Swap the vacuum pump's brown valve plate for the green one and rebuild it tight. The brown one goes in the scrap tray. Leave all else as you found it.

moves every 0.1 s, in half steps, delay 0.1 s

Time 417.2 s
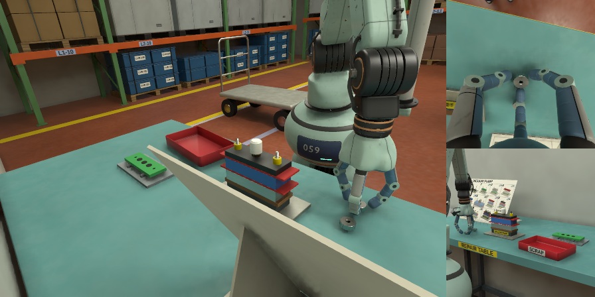C525 R564584358501600500540500408037t500473646i523513646m477513646e570455414

Rm499501501
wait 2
R500484500
R500462500t500499500
R498436500500502502500
R492416501500506502500t500497500i503502500m498501500
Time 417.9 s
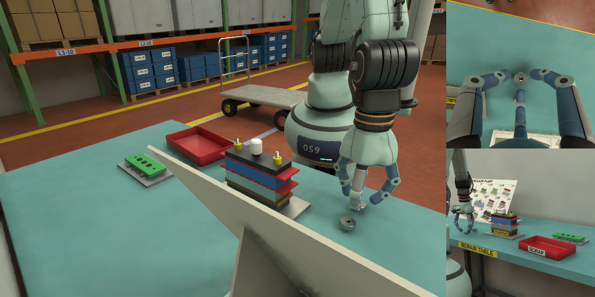C525 R563576358500600500539500408040t500472646i524513646m476514647e571451419

R480402504500514500500
R467400508500522500500t500494500i506504500m494503500
R447408511500536500500m495503500
R429424513502548500500t500495500i505503500m495503500
R413442517502558500500t500493500i506504500m494504500
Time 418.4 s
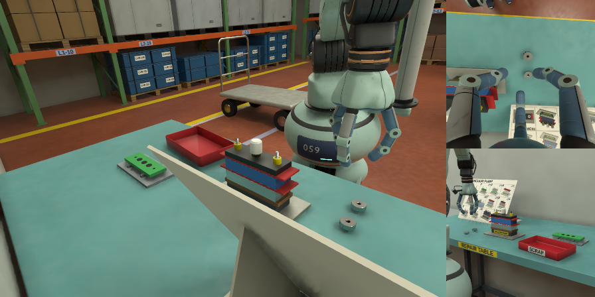C525 R554553360500600499518499402052t500465646i529517646m471517647e570443433

R402458520500568500500m495503500
R396478523500572500500t500490500i509505500m491505500
R392490524500572502500t500495500i505503500m495503500
R392496524502574502500t500489500i511506500m489506500
R398504523502572502500t500495500i505503500m495503500
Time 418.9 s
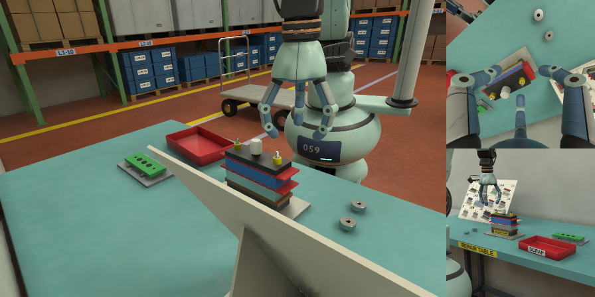C525 R524545366501600500449500414076t500453646i540523646m460523647e563444434

R423532516500552502500t500492500i508504500m492505500
R455560510500530502500t500495500
R480580502500514502500
R494586501
R500582500
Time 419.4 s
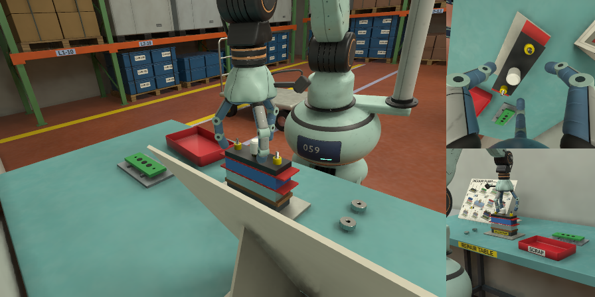C525 R512558368500600501427501432093t500446646i547527646m453527647e554451428

R502574500498500500500
R502554500
R500532500t500507500i494497500m505497499
R500516500t500513500i489494500m510494500
Rt500512500i489494500m510494500
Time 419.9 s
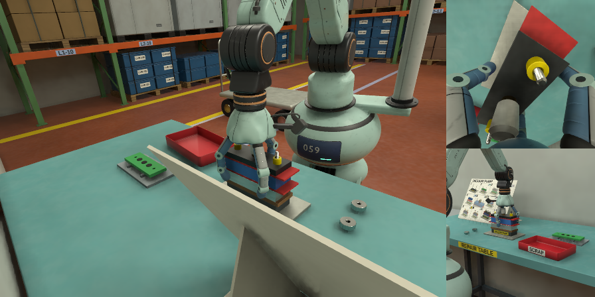C525 R512573368500600500427500432087t500449646i545526646m455526646e551455423

Rt500510500i490494500m510494500
R500500500t500501500i498499500m502499500
Rt500506499i495497499m506497499
Rt500510498i489494497m511494497
Rt500511498i488493497m512493497
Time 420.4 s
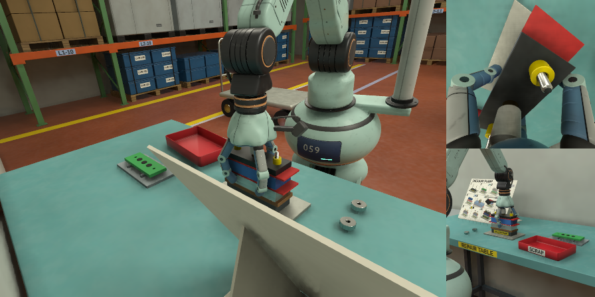C525 R512574369500600500427500432065t500456647i534520646m466520646e551455423

Rt500518496i486491496m513491496
Rt500520496i491491497
Rm507491498
Rt500518496i495490498m505491498
Rt500518496i496489498m504490498
hold
Ri496488497m503489497
R500498498
R500490498
R500478500i497488498m503489498
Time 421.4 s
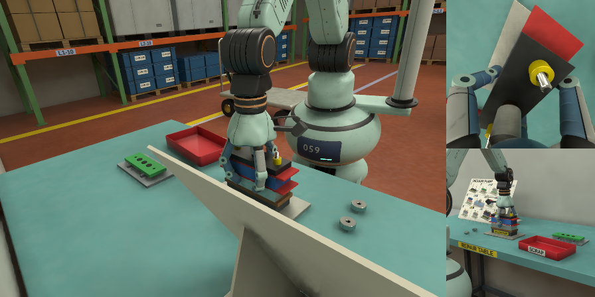C525 R512574369500600500427500432054t500457647i525517645m474518645e551455423

R500460500
R500444500i498488498m502489498
R500430500
R500424500
R500426500i499488497m501489498
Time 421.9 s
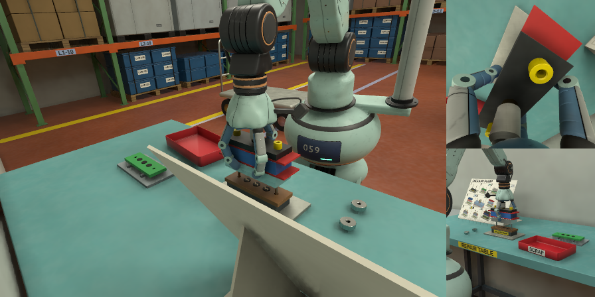C525 R512561368500600499427500432054t500456647i526517646m474517645e555450429

R500434500
R500448500
R500462500
R500478500
hold
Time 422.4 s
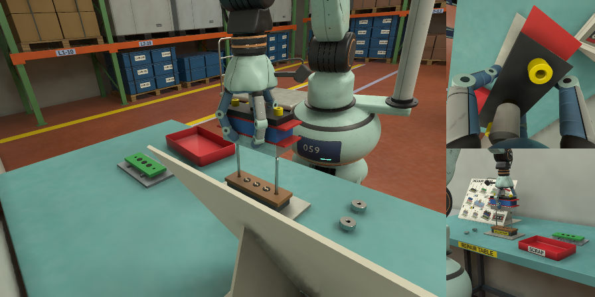C525 R512548368500600499427500432054t500456647i526517645m474517645e558447432

R500494500
hold
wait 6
R505486505
R509476511
R523478523
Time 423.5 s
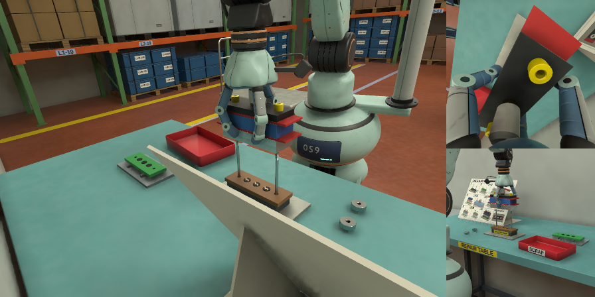C525 R513546369500600499427500432054t500456647i526517645m474517645e559445434

R539490535
R550504546
R555514552
R553526552
R548538546
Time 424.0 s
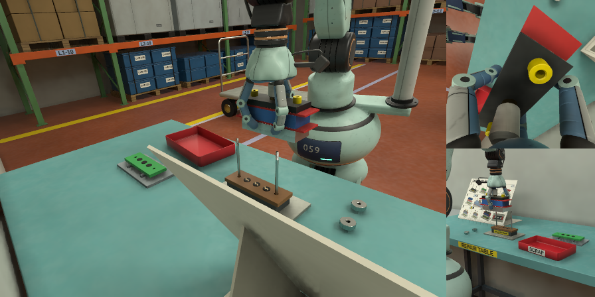C525 R525549381500600499427499432054t500456647i526517645m474517645e566439443

R543552539
R534560532
R525564523
R518570518
R511570511
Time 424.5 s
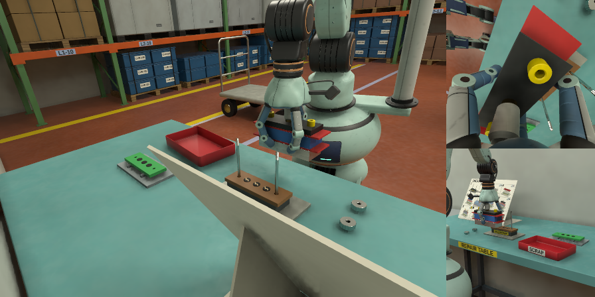C525 R534567389500600500427500432054t500456647i526517645m474517645e565441440

R509566507
R504552503
R502540504
R500526502
R500516500
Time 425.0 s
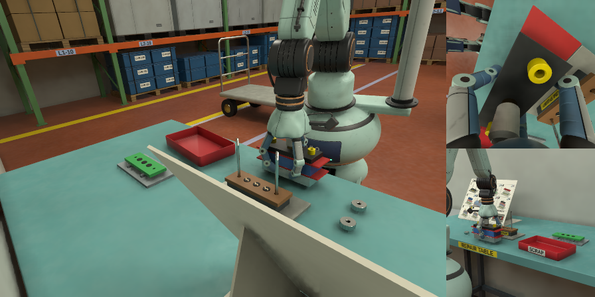C525 R535582390500600500427500432054t500456647i526517645m474517645e560446431

R500504500
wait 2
R500502500t500515497i498495499m502495499
Rt500505500i500497500m500497500
Rt500499500i501500500m499500500
Rt500497500i503501500m497501500
Rt500495500i505502500m495502500
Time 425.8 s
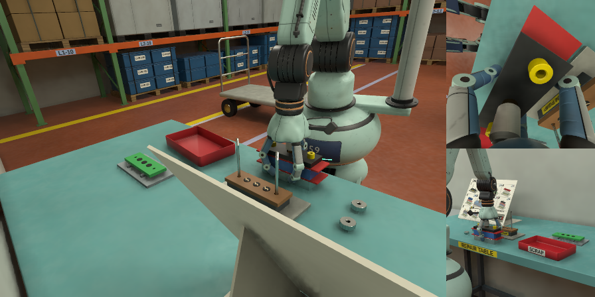C525 R535583390500600500427500432057t500455647i526518645m474518645e559447430

Rt500484499i522511500m478511500
Rt500487500i521510501m480510501
Rt500495499i515507500m486507500
Rt500503500i505502500m495502500
hold
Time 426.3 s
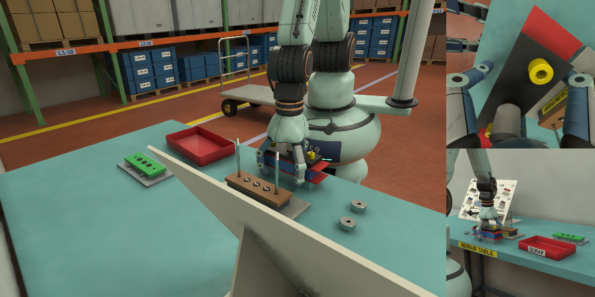C525 R535583390500600500427500432095t500442647i547528646m453528646e559447430

hold
hold
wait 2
R500482500
R500464500
R500442500
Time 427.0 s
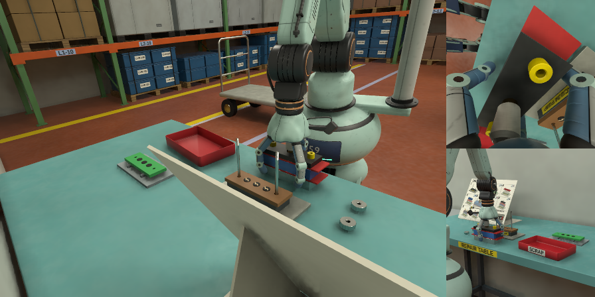C525 R535581390500600500427500432094t500445647i547528646m453528646e561445433

R500426500
R500416500
R500414500
R493412493
R482416482
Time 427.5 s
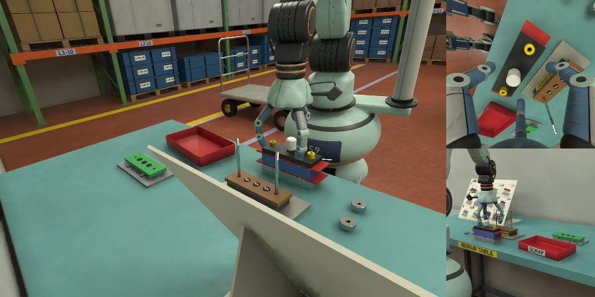C525 R535559390500600499427500432094t500445647i547528646m453528646e569438446

R457440459
R434472440
R423494429
R425510429
R438538441
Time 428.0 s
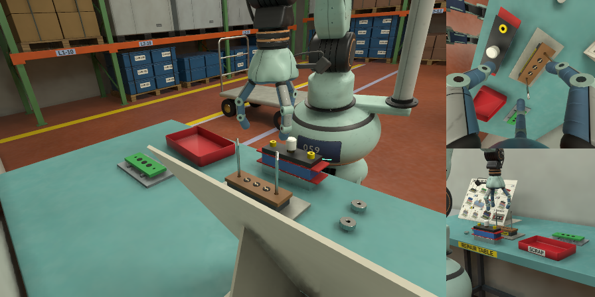C525 R520549376501600500427501432094t500445647i547528646m453528646e561443436

R457568459
R477584479
R493588493
R500582500
R502572500
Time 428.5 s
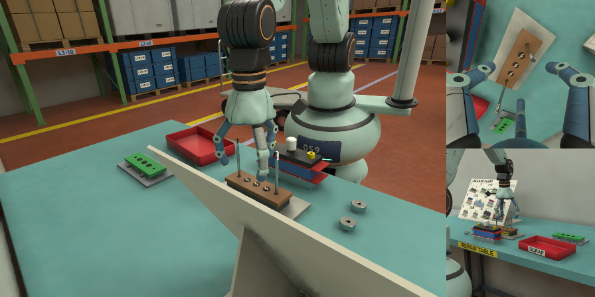C525 R512568368501600500427501432094t500445647i547528646m453528646e552454424

R502552500
R500534502
R500516502
hold
hold
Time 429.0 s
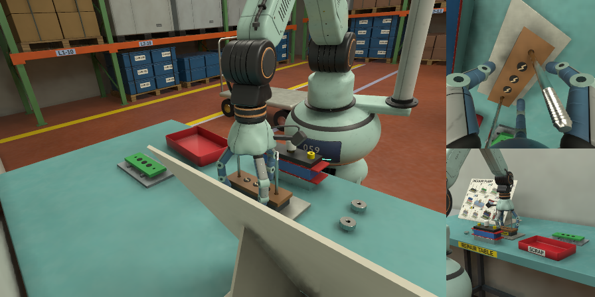C525 R512578369500600500427500432094t500445647i547528646m453528646e550457421

Rt500506499i494496500m505496500
Rt500512499i489493500m511493500
Rt500512500i489494500
Rt500512500i490494500m510494500
Rt500502500i497498500m503498500
Rt500504499i495497499m505497499
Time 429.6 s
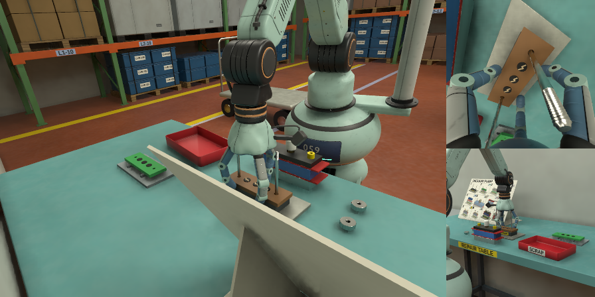C525 R512578369500600500427500432067t500457647i535520646m464521646e550457421

Rt500507499i492495498m509495498
Rt500508499i492495498
Rt500513498i491494498m509494498
Rt500514497i492494498
Ri494494498m505494498
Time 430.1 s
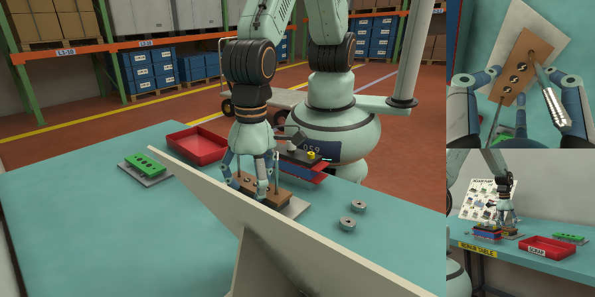C525 R512578369500600500427500432058t500457647i528519645m471519646e550457421

Rt500513498i495493499m504493499
Ri496493499
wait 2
R500484500i497492498m504492498
R500464500
R500446500
R500434500
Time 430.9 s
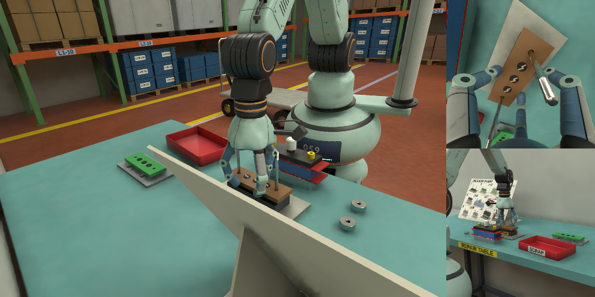C525 R512571369500600500427500432058t500457647i529518646m471518646e552454424

R500430500i493495498m507495498
R500428500
R500428498
R496428502
R490426515
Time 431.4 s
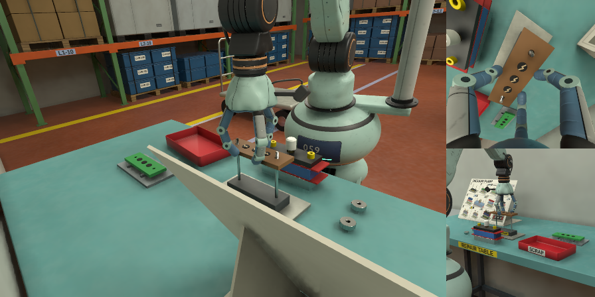C525 R512554369500600500427500432056t500458647i526519645m473519645e557447431

R480430537502502500500i496493498m504493498
R466456567502504500500
R455486588500504500500
R450500597500504500500
R449500595502506500500
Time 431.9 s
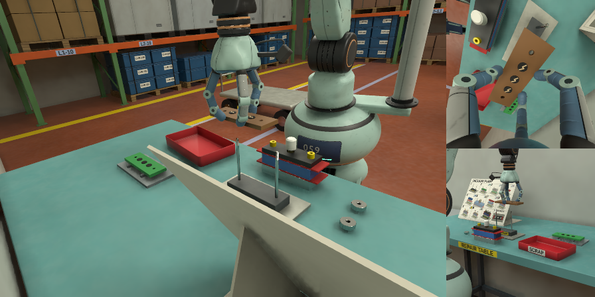C525 R502542387500600499425500434055t500458647i526519645m473519645e559442442

R450500597502506500500i497492498m503492498
R450500599502504500500i496493498m504494498
R450500597502504502500
R450500599502506502500
R450502597
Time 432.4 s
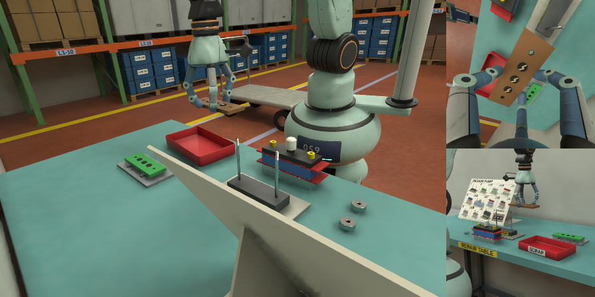C525 R488542414500600499422500438055t500458647i526519645m474519645e558440449

R450508597502504500500
R451524593502506500500
R454542584
R464568565
R476590547502502502500
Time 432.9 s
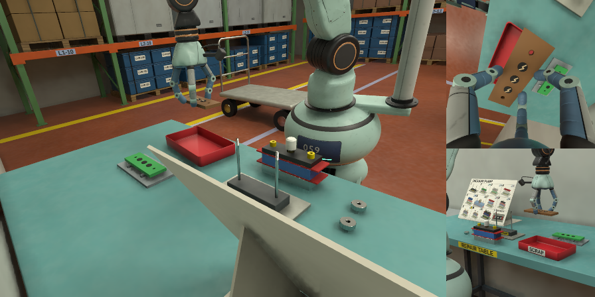C525 R476549435500600499420500440055t500458647i526519645m474519645e548443453

R487598524
R495594509
R500570500500500500500
R502546500
R502524500
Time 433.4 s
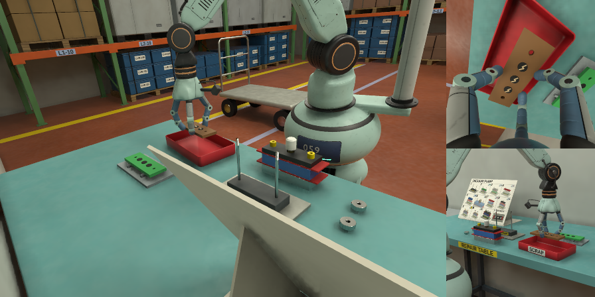C525 R474572440500600500419500441055t500458647i526519645m474519645e536450451

hold
hold
R500500500
hold
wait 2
R502512498
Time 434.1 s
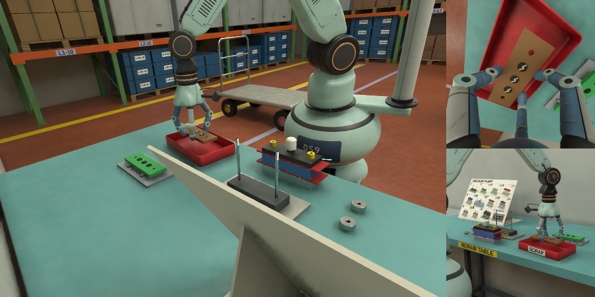C525 R474573440500600500419500441055t500458647i526519645m474519645e536450450

R503524496
R503536496
R502540498
R502532500
R500522500
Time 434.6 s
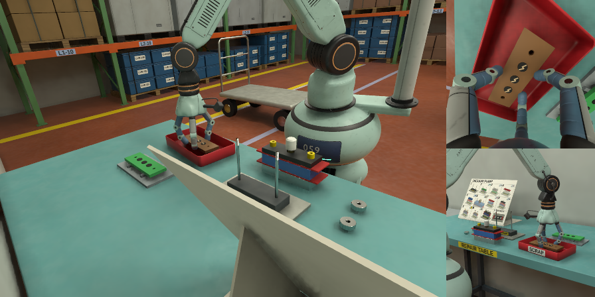C525 R475582439500600500419500441055t500458647i526519645m474519645e531454449

Ri496494498m503493498
R500504500
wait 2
R500498500
hold
R500498500
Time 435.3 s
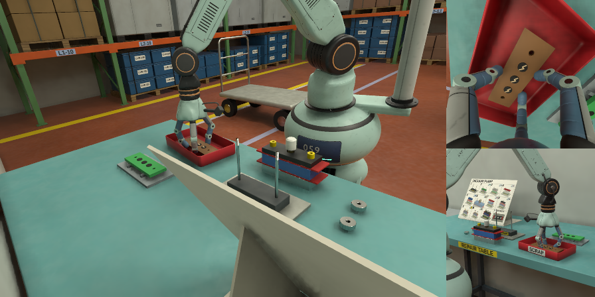C525 R475583439500600500419500441055t500458647i526519645m474519645e531455449

hold
R500498500
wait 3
Rt500506499i498497500m502496500
Rt500499500i499500500m501500500
Rt500498500i502501500m498501500
Rt500496500i504502500m496502500
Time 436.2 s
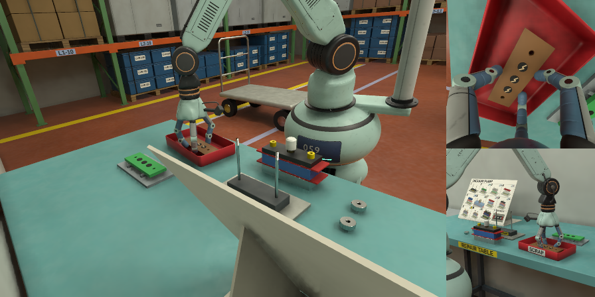C525 R475583439500600500419500441058t500456647i526520645m473520645e531455449

Rt500492500i513505501m488505501
Rt500494500i513504501m488504501
Rt500499500
Ri505501500m495501500
Ri503500500
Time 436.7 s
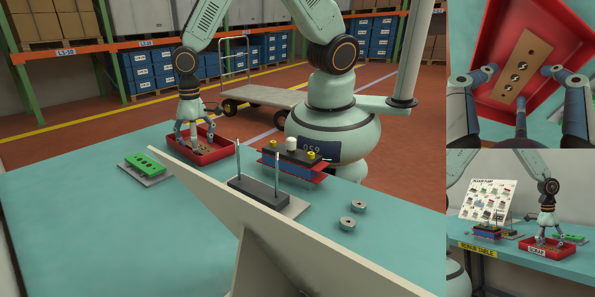C525 R475583439500600500419500441079t500451647i540524646m460524646e531454449

hold
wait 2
R500482500
R500462500
R498438498
R487426492t500498500i503501501m497501501
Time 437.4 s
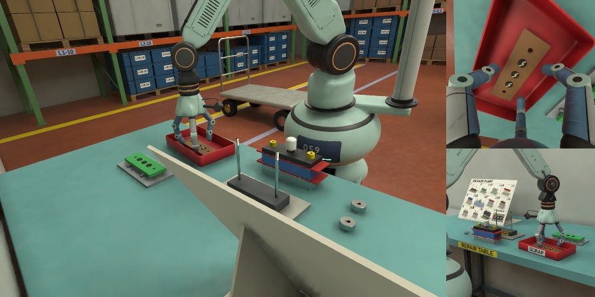C525 R475575439500600500419500441080t500452647i541524646m459524646e535451450

R458442469500498500500
R431472446500494500500t500495499i504502500m495502500
R413492432500492500500
R411498431500492500500t500495500i504503500m495502500
R411500431500492500500i503502500m497502500
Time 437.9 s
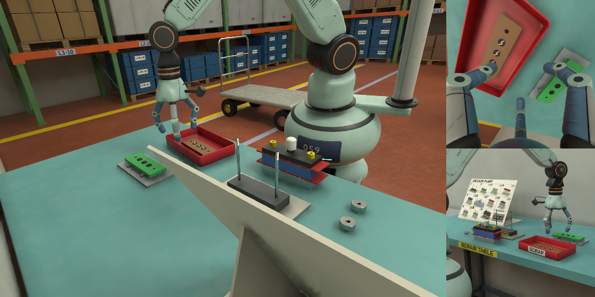C525 R459567427500600500422500437089t500447646i545526647m454526647e528458445

R413502432500492502500t500496500i504502500m496502500
R420512438498494502500
R431522446498494502500i502501500
R456530467
R482532486
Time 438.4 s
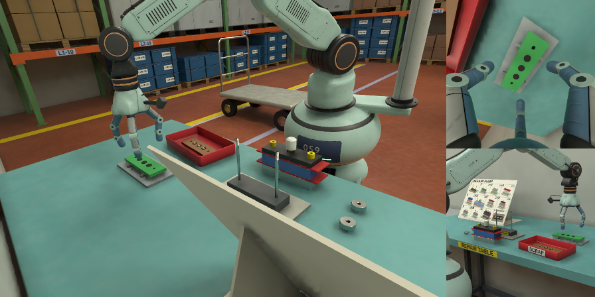C525 R438570411500600501426501432098t500442646i549528647m450528647e514477439

R495522495
R500508498
R500504500500498500500
hold
hold
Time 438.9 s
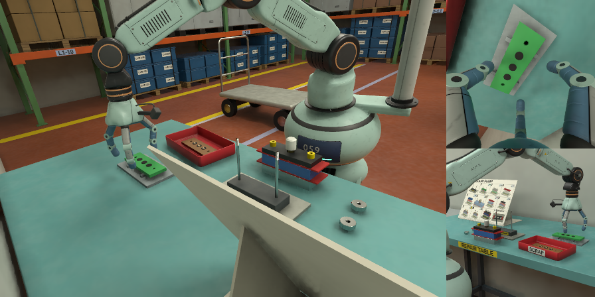C525 R437574410500600500427500432099t500442646i550528647m450528647e513479438

hold
R504508498
R505518495500498500500
R503528494
R501532496
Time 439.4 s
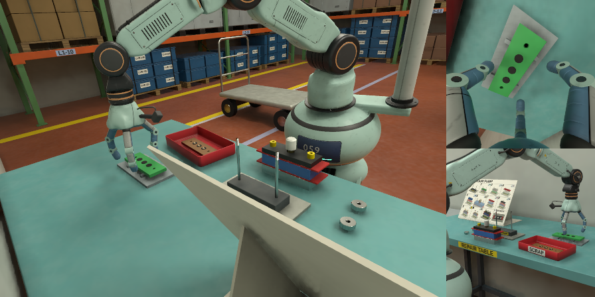C525 R438578409500600500428500431099t500442646i550528647m450528647e512481437

R502528498
R502520500498498500500
R500510500
R500502500500500500500
R500500500
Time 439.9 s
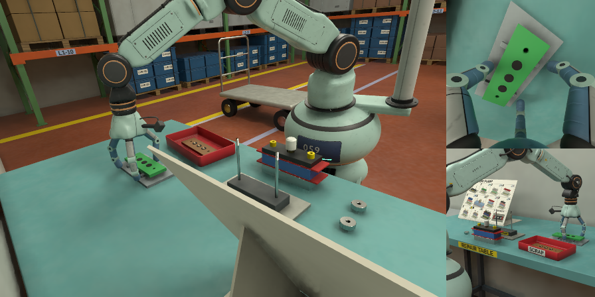C525 R438582408500600500428500431099t500442646i550528647m450528647e512482437

Rt500507500i495497500m505497500
Rt500513500i490494500m511494500
Ri490494500
Rt500510500i490494500m511494500
Rt500501500i498499500m502499500
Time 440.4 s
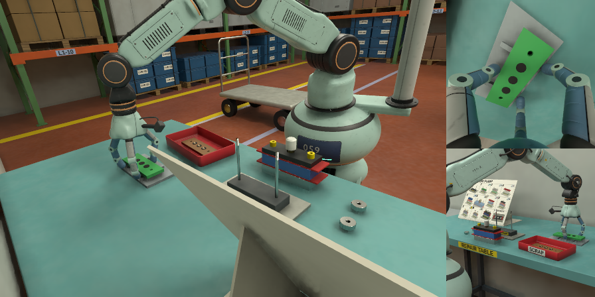C525 R438582408500600500428500431074t500455646i539522647m461522647e512482437

Rt500505500i494497499m506496499
Rt500509499i489494498m511494498
Rt500511498i487492497m513493497
Rm509494498
Rt500513497i492492498m507492498
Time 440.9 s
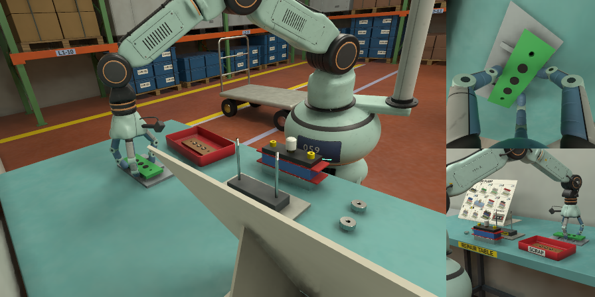C525 R438582408500600500428500431059t500458646i530520646m471519645e512482437

Ri494492498
Rt500512498m505492499
hold
Ri495491499m504491499
hold
R500498500
R500484500i496491498m504491498
R500464500
R504440500
R509418495i497491498m503491498
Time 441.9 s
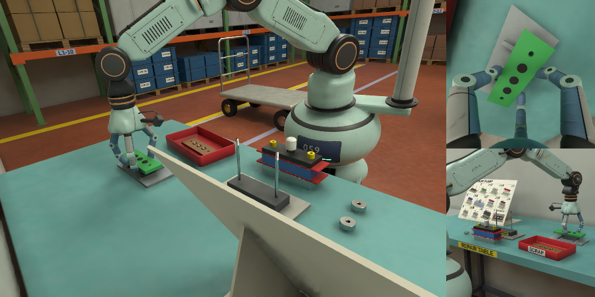C525 R438575408500600500428500431059t500458647i530519646m470518646e513479437

R521408489
R532406482
R549416472
R566428463
R579448458i498491498m502491498
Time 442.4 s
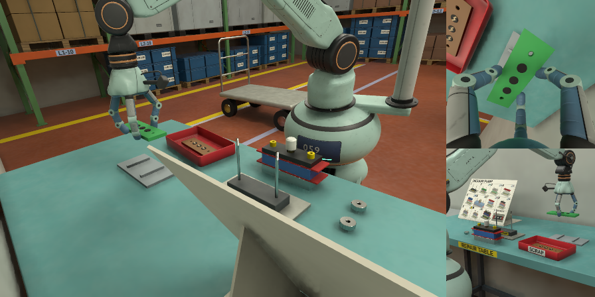C525 R449552402500600500428499431059t500457647i530518646m470518646e525464438

R587464453
R591482450500502498500
R590492448
R592496448
R592498448
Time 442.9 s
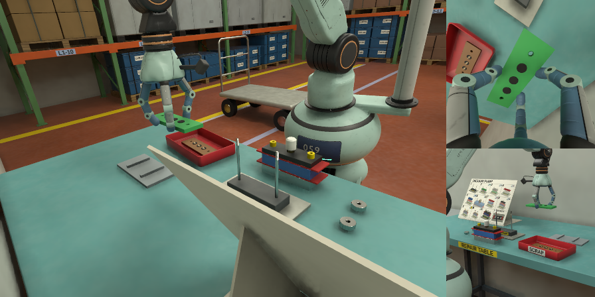C525 R474546389500600500427500431059t500457647i530518646m470518646e541453435

R592500450
R592500450500500500500
R594500448
R590500448
R585500453
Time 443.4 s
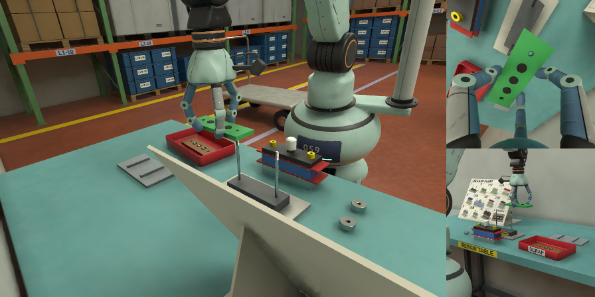C525 R499547375499600500427499431059t500457647i530518646m470518646e553448434

R577500458
R553510471500502498500
R528520484
R509516495
hold
